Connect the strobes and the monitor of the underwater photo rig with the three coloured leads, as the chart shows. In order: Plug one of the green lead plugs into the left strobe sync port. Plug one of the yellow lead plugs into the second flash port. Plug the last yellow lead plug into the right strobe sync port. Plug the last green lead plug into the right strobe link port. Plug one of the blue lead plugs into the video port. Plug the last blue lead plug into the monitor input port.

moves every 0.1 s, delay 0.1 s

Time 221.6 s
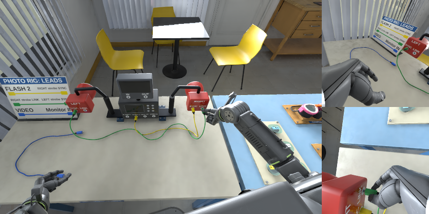C551 R558644355434541564550586497002t511529604i513550605m505537553r491536547l482535543e602608259 L415640282537563568592483466015t512480604i512441605m506463563r492466556l482467550e391586179 E485550

hold
hold
hold
hold
R498498505
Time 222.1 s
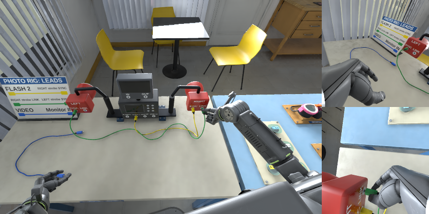C551 R558644356434541564550586497002t511529604i513550605m505537553r491536547l482535543e602609259 L415640282537563568592483466015t512480604i512441605m506463563r492466556l482467550e391586179 E485550

R497497506
R497497508
R497497508
R497497509
R497497510
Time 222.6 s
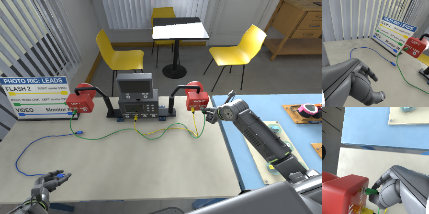C551 R557643357434541564550586496001t510530603i513551606m505537553r491536547l482535543e601609261 L415640282537563568592483466015t512480604i512441605m506463563r492466556l482467550e391586180 E485550

R497498510
hold
hold
hold
hold
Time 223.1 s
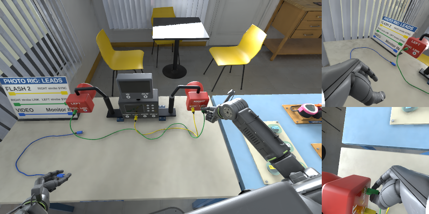C551 R557643358435541564550586496001t509531603i513552606m505537553r491536547l482535543e601609262 L415640282537563568592483466015t512480604i512441605m506463563r492466556l482467550e391586179 E485550

hold
hold
R498499501
R499500497
R499501496
R500501495
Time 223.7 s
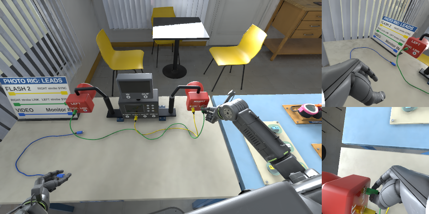C551 R557643357435541564550586497001t510531603i513552606m505537553r491536547l482535543e601609261 L415640282537563568592483466015t512480604i512441605m506463563r492466556l482467550e391586179 E485550

hold
Rt504523490i505473487r500501500
Rt504525489i505472486
Rt504526487i506471485
Rt504527487i505471485
hold
R500499498
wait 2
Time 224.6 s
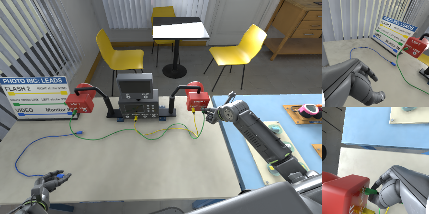C551 R558644356434540564550586497002t511530604i514551606m505537553r491536547l482535543e602609259 L415640281537563568592483466015t512480604i512441605m506463563r492466556l482467550e391585178 E485550

hold
R500499499
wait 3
Rt502520492i503479491
Rt501506498i501494498
Rt500499500i500501500
Rt500499500
Rt500498500i499501500
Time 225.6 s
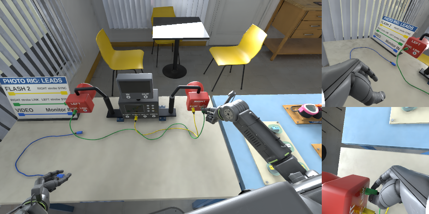C551 R558644357434540564550586497005t510528604i514553606m505537553r491536547l482535543e602609260 L415640282537563568592483466015t512480604i512441605m506463563r492466556l482467550e391586179 E485550

Rt500498500i499501500
Rt501494500i500505499m500500502r500500501l500500501
Rt502493500i500507499m500500503r500498503l500498502
Ri500505499m500499503r500498506l501498505
Rt501497501i499502500m500499506r500499503l500499503
R502499497m500499506r500500502l500500501
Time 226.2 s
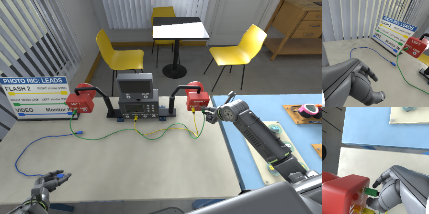C551 R558644357434540564550586497015t512521604i513559605m505537556r491535550l482534545e602609260 L415640282537563568592483466015t512480604i512441605m506463563r492466556l482467550e391586179 E485550

R506496491m500500505r500500502l500500501
R512491484501498499500m500500502
R520486476503493497500m500501501
R524482472506486494500r500500502l500500501
R523481472510479490500l500500501
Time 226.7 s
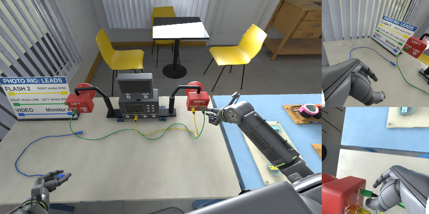C551 R561641352433540563551586499016t512520605i513560605m505536562r491534554l482533548e606606255 L415640281537563568592482466015t512480604i512441605m506463563r492466556l482467550e392585179 E485550

R518482474513474487500
R514484477515472485500r500499501l501500501
R510486478516472484500
R507487479518473482500
R505488478520475481500
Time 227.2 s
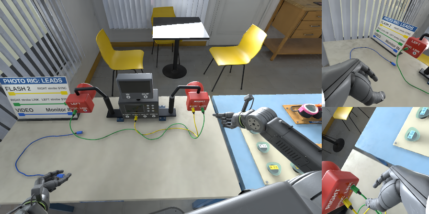C551 R568635342422544545560573533016t512520605i513560605m505537562r492534556l482533549e617593245 L415640282537563568592483466015t512480604i512441605m506463563r492466556l482467550e391586179 E485550

R503488476522478479500
R502488473522481478500
R501488470521486477500e494500457
R500488469519491478500e489504454
R501489471515496482500e487505457
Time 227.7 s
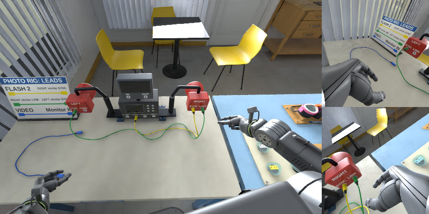C551 R569630330427558536562534571016t512520605i513560605m505537562r492533556l482533549e618589227 L415640282537563568592483466015t512480604i512441605m506463563r492466556l482467550e391586179 E485550

R502491476510499488500e488503465
R502494485505500494500e492501478
R501498493
hold
hold
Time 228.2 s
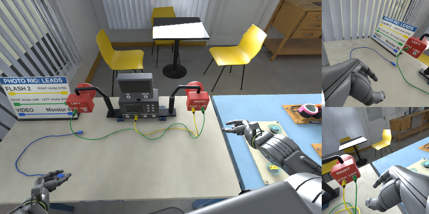C551 R570627323434563541564517575016t512520605i513560605m505537562r492533556l482533549e615589219 L415640282537563568592483466015t512480604i512441605m506463563r492466556l482467550e391586179 E485550

hold
hold
B499501497
B498503490
B495505480
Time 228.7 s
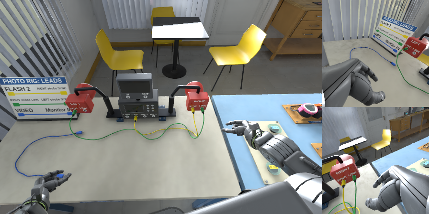C551 R570627322434563541564517575016t512520605i513560605m505537562r492533556l482533549e615589219 L415640282537563568592483466015t512480604i512441605m506463563r492466556l482467550e391586179 E485550

B492508470
B490511460
B488514451
B486516442
B485518435
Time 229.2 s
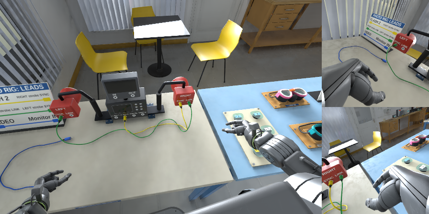C551 R570627322434563541564517575016t512520605i513560605m505537562r492533556l482533549e615589221 L415640282537563568592483466015t512480604i512441605m506463563r492466556l482467550e392586177 E485550

B484519429
B482521425
B481522421
B481523418
B481523417
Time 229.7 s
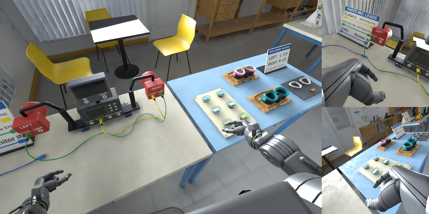C551 R570627323434563541564517575016t512520605i513560605m505537562r492533556l482533549e615589218 L415640282537563568592483466015t512480604i512441605m506463563r492466556l482467550e391586179 E485550

B481523418
B481523420
B482522423
B483520427
B484518432
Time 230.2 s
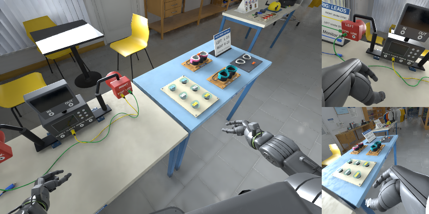C551 R570627323434563541564517575016t512520605i513560605m505537562r492533556l482533549e616589223 L415640282537563568592483466015t512480604i512441605m506463563r492466556l482467550e393586178 E485550

B485517439
B487515447
B489512455
B492509464
B494507474
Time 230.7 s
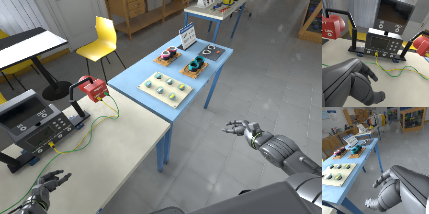C551 R570627323434563541564517575016t512520605i513560605m505537562r492533556l482533549e616589221 L415640282537563568592483466015t512480604i512441605m506463563r492466556l482467550e392586179 E485550

B496504485
hold
hold
hold
hold
